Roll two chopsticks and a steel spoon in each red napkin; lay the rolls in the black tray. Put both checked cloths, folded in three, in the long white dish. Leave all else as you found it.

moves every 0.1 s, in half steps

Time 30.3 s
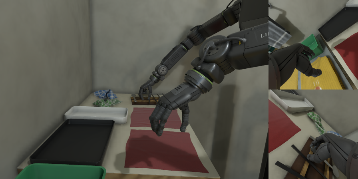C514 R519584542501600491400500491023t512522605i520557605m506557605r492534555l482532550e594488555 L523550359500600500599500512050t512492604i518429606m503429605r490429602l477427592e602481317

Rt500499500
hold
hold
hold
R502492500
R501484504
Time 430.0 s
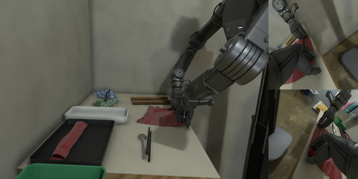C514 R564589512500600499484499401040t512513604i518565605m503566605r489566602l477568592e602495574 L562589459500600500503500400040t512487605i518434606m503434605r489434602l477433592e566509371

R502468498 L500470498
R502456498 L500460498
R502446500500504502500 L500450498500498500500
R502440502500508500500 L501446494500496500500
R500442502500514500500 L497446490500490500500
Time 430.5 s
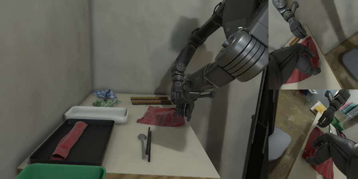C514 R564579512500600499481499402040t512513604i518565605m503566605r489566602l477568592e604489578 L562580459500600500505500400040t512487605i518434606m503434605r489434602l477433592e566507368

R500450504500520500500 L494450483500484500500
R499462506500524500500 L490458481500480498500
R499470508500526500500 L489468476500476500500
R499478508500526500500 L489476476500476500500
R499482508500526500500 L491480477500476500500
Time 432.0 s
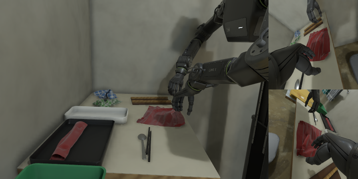C514 R562569517500600500439500421040t512513604i518565605m503566605r489566602l477568592e613481582 L555570448500600500545500411040t512487605i518434606m503434605r489434602l477433592e578506356

hold
R502500498 L502498498
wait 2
Li500499500
Lt500506501i499493501m500509496r500504498l500501500
Lt500514501i497485501m501522483r501517490l502513498
Lt501520499i496480498m502527467r502531471l504529486
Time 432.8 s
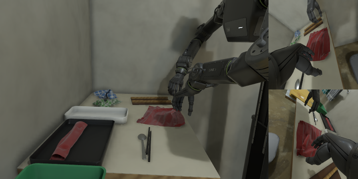C514 R562570517500600500439500421040t512513604i518565605m503566605r489566602l477568592e614481582 L555570448500600500545500411047t512496606i516423607m504450595r490446596l478440591e578506355

Lt500518498i496484497m501518467r502527459l505533468
Lm501508477r502514465l503520463
Lm501502488l501507475
Lm500501494
hold
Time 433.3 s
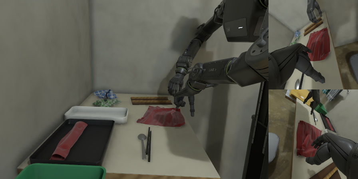C514 R562569517500600500439500421040t512513604i518565605m503566605r489566602l477568592e614481582 L555570448500600500545500411061t512510603i513411604m505463563r492467557l482468553e578506355

R498498498t501494500i500505500m500505500r500505500l500505500 L504500502500502500500r500500499l501500498
R491498495t501489500i500511500m500511500r500511500l500508500 L505500511500504500500
R479500491500498500500t500484500i500516500m500515500r500515500l500511498 L506502521500510500500
R467502488500496500500t500482499i500517500m500517500r500517500l500512496 L508504533500516502500l500500499
R455504486502494500500t500486498m500514500l500512494 L511506546500522502500l500500499
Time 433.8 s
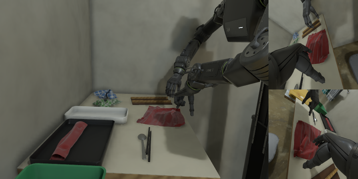C514 R559570516500600500439499420071t512498605i518582606m503581605r489581602l477579590e612483581 L556570451500600500541500409061t512511603i513411604m505464563r492467556l483468552e576507358

R445506485502490500500i500507499l500508496 L513508558500526500500
R439506484500488500500i500503499r500504500l500505497 L516510566500528500500e455512557
R437508484500486500500t500498500 L515510572500528500500
R437510486500484500500 L515512574500526500500l500499499
R437512486500482500500 L515512574500524500500
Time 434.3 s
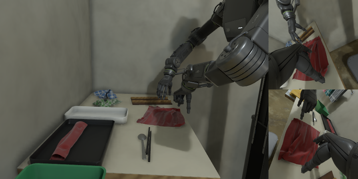C514 R545572513500600500448500415081t513489603i518586605m503589605r489590602l477586587e602489578 L559573467500600499520500402061t512511603i513411604m505464563r492467556l482468550e567510370

R437514488500482500500l499502499 L515512574500522500500
R437514490500480500500 L517512575502520500500
R439516490500476500500 L515514574502518500500
R438518492500474502500 L515518574502518500500
R444524493500474502500 L514524570500516500500
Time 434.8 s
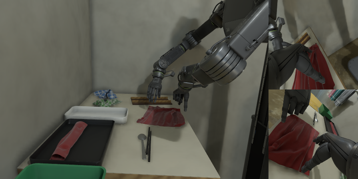C514 R531576511500600500463500407081t513489603i518586605m503589605r489590602l476588586e591495571 L562576483500600500506500400061t512511603i513411604m505464563r492467556l482467550e562513386

R450534496500476502500e451530456 L512532566500516500500
R462540497500480502500 L510540554500514502500
R476546499500484502500 L507546539502510502500
R488542499500490502500 L507544525502506500500
R496534498 L504538513502504500500
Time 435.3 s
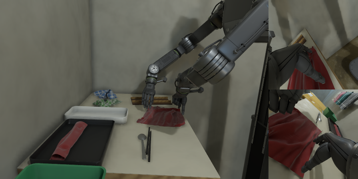C514 R524585511500600499475499403081t513489603i518586605m503589605r489590602l476588586e584501563 L563585493500600500498500400061t512511603i513411604m505464563r492467556l482467550e562515399

R500524498500498500500 L503526506
hold
hold
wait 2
R500502498500500502500 L504502499
R499506496 L504506499
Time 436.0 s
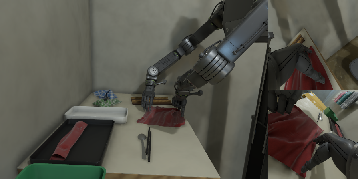C514 R524588511500600499475499403081t513489603i518586605m503589605r489590602l476588586e584503560 L563588494500600500497500400061t512511603i513411604m505464563r492467556l482467550e563516402

R499508496 L504508499
R499508496 L502508498502502500500
hold
R500502498
L502498498500500500500
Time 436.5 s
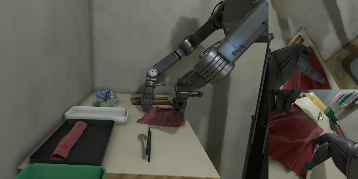C514 R523589511499600499475499403081t513489603i518586605m503589605r489590602l476588586e583504559 L563590494500600501496501400061t512511603i513411604m505464563r492467556l482467550e563516402

hold
L502498498
hold
L502500498
L502504498
L502506498
L502506498
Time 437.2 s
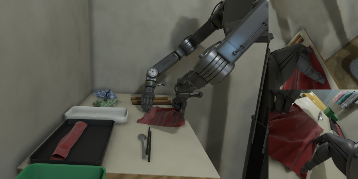C514 R523589511499600499475499403081t513489603i518586605m503589605r489590602l476588586e583504559 L563590494500600501496501400061t512511603i513411604m505464563r492467556l482467550e563516402

L502506496
L500508496t501500500
R502500498498498500500 L500506496
hold
Lt501498501
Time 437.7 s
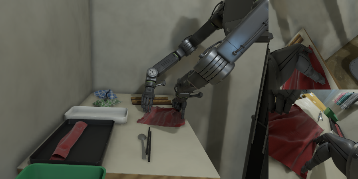C514 R523589511499600498476498403081t513489603i518586605m503589605r489590602l476588586e583505559 L563591494500600500496500400062t512512603i513411604m505464563r492467556l482467550e563516403

hold
Lt501498501
hold
Lt501498501
hold
Lt502497501i501501501
hold
R500500498
R500502498
Li500502501
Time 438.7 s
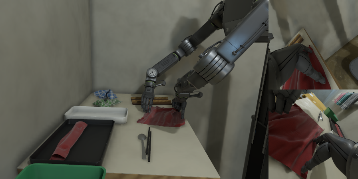C514 R523590511500600498476498403081t513489603i518586605m503589605r489590602l476588586e583505558 L563591494500600500496500400062t513511603i513410604m505464563r492467556l482467550e563516403

R502502496
R502502496 Lt501496501
hold
Rm501500500
Li500502501
hold
Rt500501500 Lt502495501
hold
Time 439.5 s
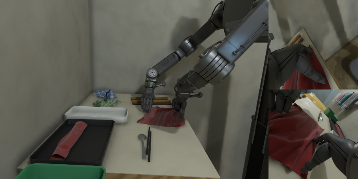C514 R523590511499600498476498403081t513489603i518586605m504590605r489590602l476588586e583505558 L563591494500600500496500400061t513511603i513411604m505464563r492467556l482467550e563516403

R500500498
R498502498
R494502497502498500500
R488500497
R484500496502496500500 Lt501498500i500502501
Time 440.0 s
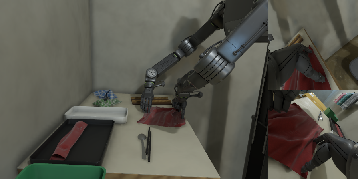C514 R522590510499600498477498403081t513489603i518587605m504590605r489590602l476588586e582506557 L563591494500600500496500400059t513509603i513411604m505464563r492467556l482467550e563516403

R479500493502494500500
R477502493500494500500m499500500 L502504498i499502501
R477502493500494500500 Lt500498500
R477500493502494500500t500501500m499500501
R477500493502494500500m499499501 L500506496
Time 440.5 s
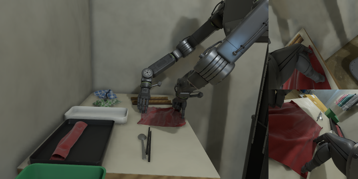C514 R517590509499600498482498402081t513490603i518587605m504591605r489590602l476588586e578507553 L564591494500600500496500400058t513508603i512411604m505464563r492467556l482467550e563516403

R475500493502494500500
R475500493502494500500t500501500
R475502493502494500500 Li501501501
R477502493502494500500t500499500
R477502493502494500500m499498500
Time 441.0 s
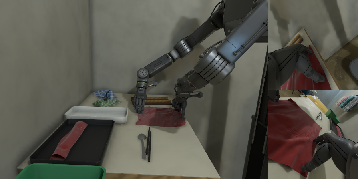C514 R512590508499600498486498401081t513490603i518587605m503591605r489590602l476588586e574507547 L563591494500600500496500400058t514508603i512412604m505464563r492467556l482467550e563516403

R477502493502494500500
R477500493502494498500
R479500493m499498501 Li501500500
R482500496502496500500
R487502494 Lt499498500
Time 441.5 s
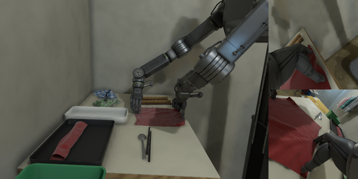C514 R508590507500600498490498400081t513490603i518587605m503589605r489590602l476588586e569507541 L563591494500600501496501400058t514508603i513412604m505464563r492467556l482467550e563516403

R492502497502498500500
Lt499498501
Li500499500
hold
Lt499498500
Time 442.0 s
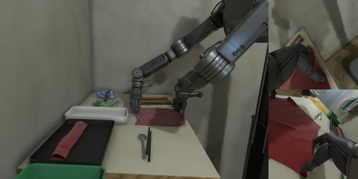C514 R507590506500600498491498400081t513490603i518588605m503589605r489590602l476588586e567507539 L563591494500600500496500400058t513508603i513411604m505464563r492467556l482467550e563516403

hold
Rm499500500 L500504496
Rm499500500 Li501500500
L502506498
Rm499500501 Lt499499500
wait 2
R500502500 L500504496
Lt500499500
hold
L500506498
Li500501500
hold
Li500501500
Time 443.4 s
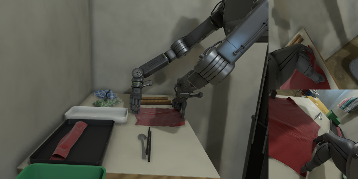C514 R507590506500600498491498400081t513490603i518588605m503590605r489590602l476588586e567507539 L563591494500600500496500400059t513508603i513411603m505464563r492467556l482467550e563517403

hold
Li500502500
Li500503501
Li500505501
Rm499500500 Li501506502
Li501507502
Li501508502
Li501508502
Li501509502
Li500509502
L503506494
Lt501499500i501508502
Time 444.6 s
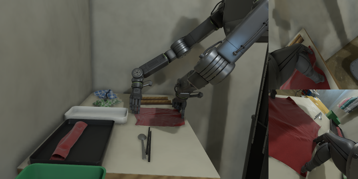C514 R507590506500600498491498400081t513490603i518588605m503590605r489590602l476588586e567507539 L563590494500600502496502400055t512508603i513418605m505464563r492467556l482467550e563517402

hold
L500506496
Rm499499500
hold
Rm499499501
Rt499500500
Rm499498501 Li501506501
hold
hold
hold
hold
Lt501499500
hold
Lt502500500
hold
Lt503500500
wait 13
R500498500m500498501 L501500494
R500494500 L501490494
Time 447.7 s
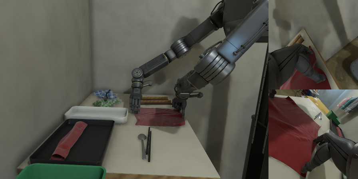C514 R507590506500600498491498400081t512489603i518588605m503590605r489590602l476588586e567507539 L563590494500600502496502400053t516507602i513420606m505464563r492467556l482467550e563517402

R500486500 L499478494t499501501
R502480500 L499468494t497503501
R502474498m500500499 L497458490t497503501i499491499
R504470497m500501499 L494452485500498500500t498497501i499493498
R504464499m500502499 L485452472500492500500t499490498i499503492
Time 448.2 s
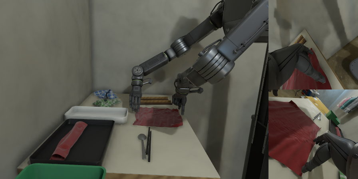C514 R506586507500600499491499400081t512489603i518588605m503588605r489590602l476588586e568505543 L562584492500600501497501400057t513510604i513417606m505464563r492467556l482467550e561515399

R504460499 L477454459500484500500t499485492i499510490
R506456499500504500500 L470460446500476500500t500487488i500508488
R508454501500508500500 L465466439500470500500t500488488i500507489
R512454503500512500500 L465474437500466500500t501489493i501510494
R513458506500516500500t500508501i500497500m500497500r500497500l500498501 L465478437500466500500t501490497i501510497
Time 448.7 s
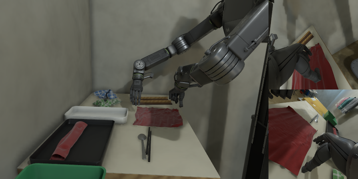C514 R507577507500600500487500401081t512489603i518588605m503590605r489590602l476588586e571502551 L556575482500600501514501401028t513489591i513433592m505464563r492467556l482467550e563513386

R513464508500518500500t500514501i500492500m500491500r500492500l500494503 L467484438498466500500t501489499i501510500
R515470508500518500500t500516501i500489500m500487500r500488500l501492504 L467486440498466500500t500498500i500501500m500500499
R515476508500518500500t500514500m500487500r500489500 L467488440500464500500t500497499i501504499m500500498r500499498l500500499
R515480508500518500500t500513500i500491499m500488500r500489500l500494503e516482530 L467488440500464500500t500502500i501504500m501500500r500499500l500501500
R515482508500520500500t500506500i500488500m500488500r500488500l500490502 L469490440500464500500t500499500l500500501
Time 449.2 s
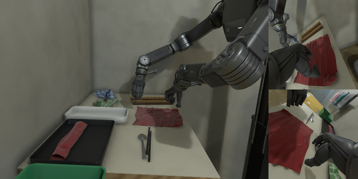C514 R510571509499600500474500403053t512509604i518575605m503574605r489576602l477579590e576498559 L548572469500600501539500408016t514481590i514442591m505463562r492466555l482467550e568513375

R515484508500520500500t500502500i500493500m500493500r500492500l500491502 L467492440500466500500t500497500m500500501l500500501e521492460
R515486510500520500500t501507500i500498500m500499500r500494500l500492500 L467494442500466500500e519490462
R515488510500518500500t500501500i500498500m500499500r500498500l500499500 L465494441500466500500t500498499i500503499l500500499
R513488508500518500500t500503500i500497500r500497500l500496500 L467496442500464500500t501495498i501507497m500500498r500500498l500500498
R515488508500518500500t501509499i500492500m500495500 L465498439498464502500t500500501i499500500m500499500r500501500l500500499
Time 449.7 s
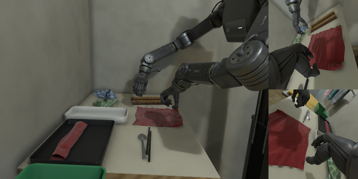C514 R513568511499600500460500408040t513514604i518566605m503567605r489566602l477569592e580495565 L541571457501600501561500421010t514478590i515447591m505464562r492466555l482467550e573512366

R515490508500520500500t500499500i500499500m500499500 L465500439498464500500t500499501i499497501m500500501
R515492508500520500500t500507499i500496500m500498500 L463500439500466500500t500501501m500500501l500500501
R515492508500520500500t499495500i500502500 L461502439500466500500
R513492510500518500500 L461504439500466502500
R515494510500518500500t500495501 L461506439500464502500
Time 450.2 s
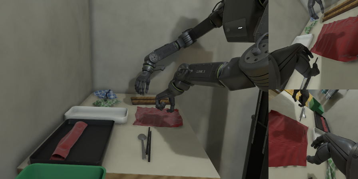C514 R515567513500600500448500415035t512517604i518563605m503564605r489565602l477566592e584493569 L532571444501600501579500439011t514477590i514444592m505463562r492467556l482467550e578511360

R515494508500518500500 L461506439500464500500
R515494508500518500500 L461508439500464500500
R515494508500520500500 L461510439498466500500
R515496508500520500500 L461512441498466502500
R515496510502520500500 L461512441500464502500e503498494
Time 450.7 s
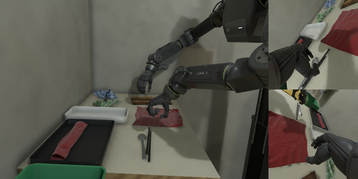C514 R518566515500600500436500423037t513514605i518564605m503564605r489565602l477566592e588491571 L524573431501600500592500462011t514477590i514444592m505463562r492467556l482467550e581510358

R513496508502518500500 L461514443500464502500e502498496
R513496508500518500500 L463516443500466500500
R513498508500518500500 L464518447500468500500
R513498508500516500500 L468520452500470500500
R513498508500514500500 L473522460500472500500
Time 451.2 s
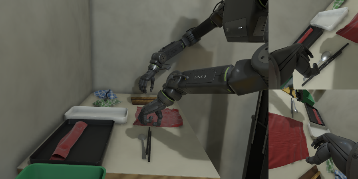C514 R520565517500600501427500432037t513514605i518564605m503564605r489565602l477566592e592491573 L516577420501600501599500483011t514477590i514444592m505463562r492467556l482467550e582510357

R511498505500514500500 L478522467498476500500
R509498505500512500500 L485526476498480500500
R507500505502510500500 L488528480500486502500
R506498503 L494528487500490502500
R506498501500506500500 L497524492
